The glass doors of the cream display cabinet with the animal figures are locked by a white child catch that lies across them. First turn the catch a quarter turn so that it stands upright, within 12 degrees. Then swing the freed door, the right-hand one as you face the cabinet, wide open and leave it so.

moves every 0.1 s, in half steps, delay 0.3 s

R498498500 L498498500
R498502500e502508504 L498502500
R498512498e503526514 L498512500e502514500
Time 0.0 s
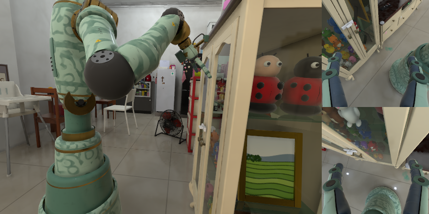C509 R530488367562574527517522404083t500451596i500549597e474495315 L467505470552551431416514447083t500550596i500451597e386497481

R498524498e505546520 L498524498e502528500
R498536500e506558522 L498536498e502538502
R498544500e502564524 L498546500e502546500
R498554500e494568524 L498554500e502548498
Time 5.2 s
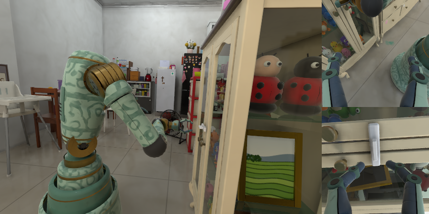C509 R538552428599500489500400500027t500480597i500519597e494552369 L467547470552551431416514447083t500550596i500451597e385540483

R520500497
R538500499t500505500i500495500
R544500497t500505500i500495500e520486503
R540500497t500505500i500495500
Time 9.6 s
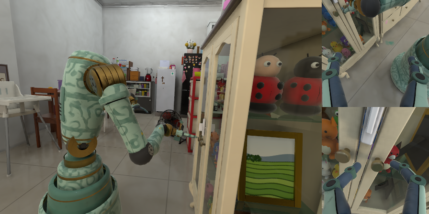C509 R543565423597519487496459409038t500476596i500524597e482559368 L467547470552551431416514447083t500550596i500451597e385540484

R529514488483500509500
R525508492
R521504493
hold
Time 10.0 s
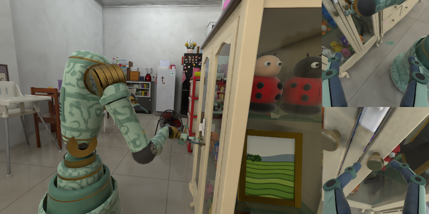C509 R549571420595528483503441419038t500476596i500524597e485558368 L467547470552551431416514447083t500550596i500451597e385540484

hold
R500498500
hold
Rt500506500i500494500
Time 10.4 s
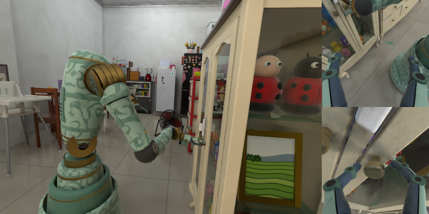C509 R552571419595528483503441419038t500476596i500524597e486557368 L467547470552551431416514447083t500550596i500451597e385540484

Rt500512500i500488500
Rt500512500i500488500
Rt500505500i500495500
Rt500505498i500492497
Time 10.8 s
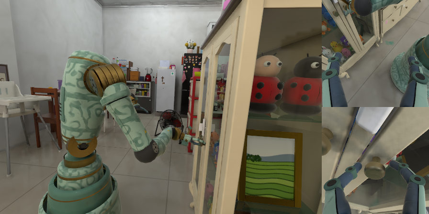C509 R552571419595528483503441419033t500478596i500522597e486557368 L467547470552551431416514447083t500550596i500451597e385540484

Rt500511495i500484492
Rt500518491i500476486
Rt500515493i500482490
R496498498500500502500t500516493i500481490
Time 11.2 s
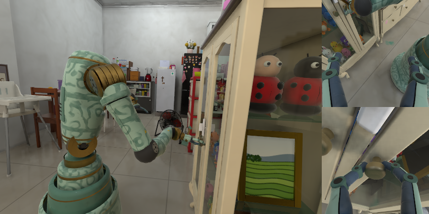C509 R552572419595528483503441419013t500486596i500510595e486557368 L467547470552551431416514447083t500550596i500451597e385540484

R486498497498496502500t500518492i500479489
R472498498494492502500t500518491i500478488e497502484
R454498495490486503500t500518491e492504473
R438498492488482505500i500478487e485506463
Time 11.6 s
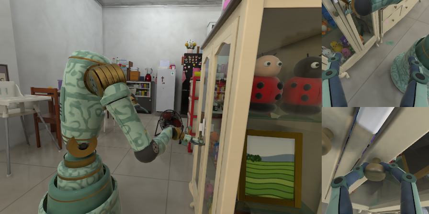C509 R552571419594528483504441420010t500488595i500509594e486557368 L467547470552551431416514447083t500550596i500451597e385540483

R423498487484478505500e477506452
R411500480480474505500e476504442
R408500470480470503500e475498432
R408498464480470501500e477492426
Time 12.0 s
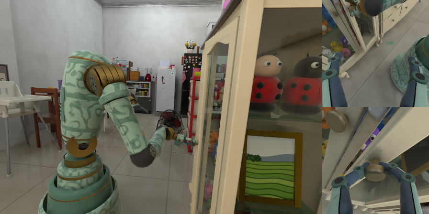C509 R541571419595530491514435425009t500488595i500508594e484558363 L467547470552551431416514447083t500550596i500451597e385540484

R411498456478470498500e481482425
R415500448480470499500e486474419
R420500440480470497500e488464415
R424500433480468495500t500514493i500478487e494452413
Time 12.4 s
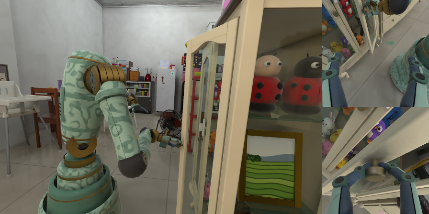C509 R521571413595531507529425440007t500490594i500508594e479558349 L467547470552551431416514447083t500550596i500451597e385540484

R429500425482468493500e502438414
R435500419484470493500e509426420
R444500416486470493500
R450500410487468491500
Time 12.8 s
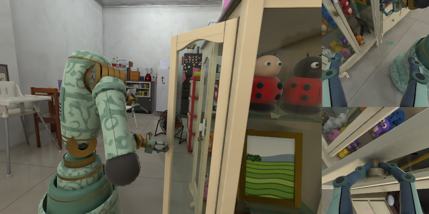C509 R505571400592530524538417459006t500491594i500508594e476551331 L467547470552551431416514447083t500550596i500451597e385540484

R458500407487468489500
R466500405489468489500
R476500412491472491500
R485500425492478493500
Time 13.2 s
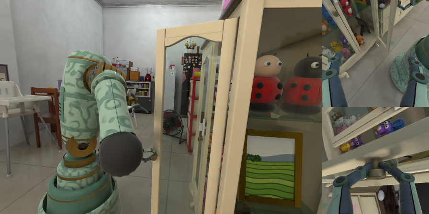C509 R493571382587528542540411477006t500491594i500508595e479533315 L467547470552551431416514447083t500550596i500451597e385540483

R492500445496484496500t500515493i500476484
R496500464498488496500
R499500482
R498500494
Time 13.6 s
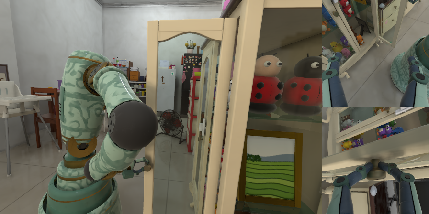C509 R488571365579526556538408490005t500492594i500508595e486517311 L467547470552551431416514447083t500550596i500451597e385540483

hold
hold
R502500500t500511495i500480488
Rt500504499i500493497
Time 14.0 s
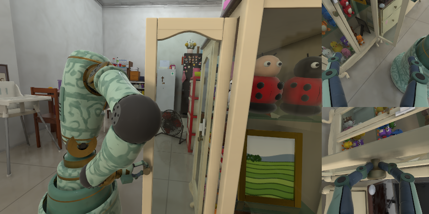C509 R488571362577526559537407492005t500492594i500508595e488514311 L467547470552551431416514447083t500550596i500451597e385540483

Rt500499500i500501500
R500500498t500497500i500503500
R498500498t500495500i500504500
R494498496t500481501i500518501
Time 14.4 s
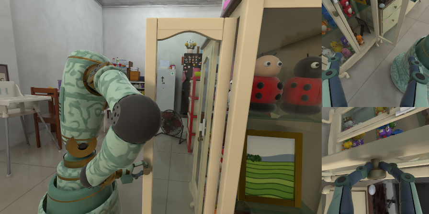C509 R488571362577526559537407492007t500491595i500510596e488514311 L467547470552551431416514447083t500550596i500451597e385540483

R489496489t500478501i500524500
R483494479i500519501
R471494462i500510500
R456494447t500497500i500503500
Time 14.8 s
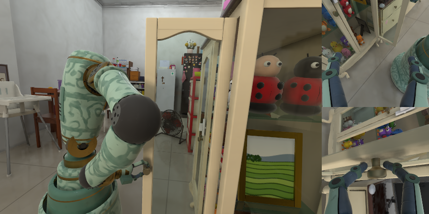C509 R487571361577526559537407492029t500480596i500519597e487514311 L467547470552551431416514447083t500550596i500451597e385540483

R450494444
R451496453
R462500465
R475502478
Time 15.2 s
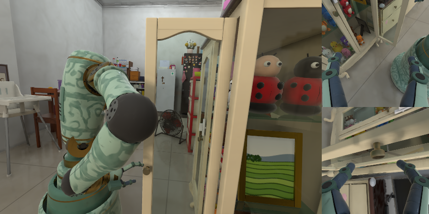C509 R480570352577526559537407492055t500467596i500533597e486513309 L467547470552551431416514447083t500550596i500451597e385540483

R487500489
hold
hold
hold
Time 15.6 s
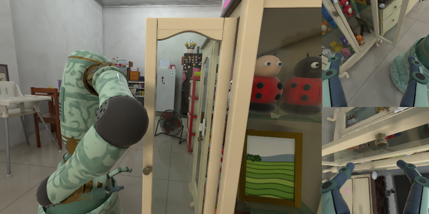C509 R473570346577525559537407492056t500467596i500533597e482514308 L467547470552551431416514447083t500550596i500451597e385540483

hold
hold
hold
hold
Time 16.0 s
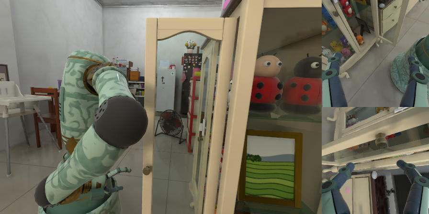C509 R473570346577526559537407492056t500467596i500533597e482514308 L467547470552551431416514447083t500550596i500451597e385540483

hold
hold
hold
hold
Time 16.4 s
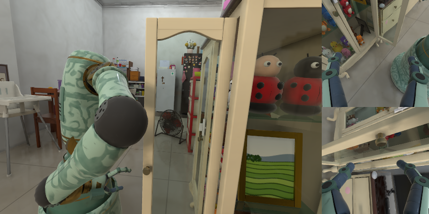C509 R473570346577525559537407492056t500467596i500533597e482514308 L467547470552551431416514447083t500550596i500451597e385540483

hold
hold
hold
hold
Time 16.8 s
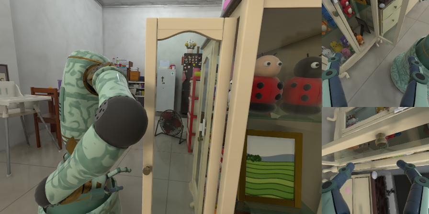C509 R473570346577525559537407492056t500467596i500533597e482514308 L467547470552551431416514447083t500550596i500451597e385540483

hold
hold
hold
hold
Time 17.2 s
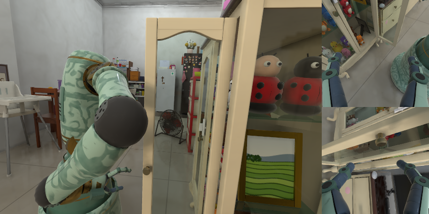C509 R473570346577525559537407492056t500467596i500533597e482514308 L467547470552551431416514447083t500550596i500451597e385540483

done
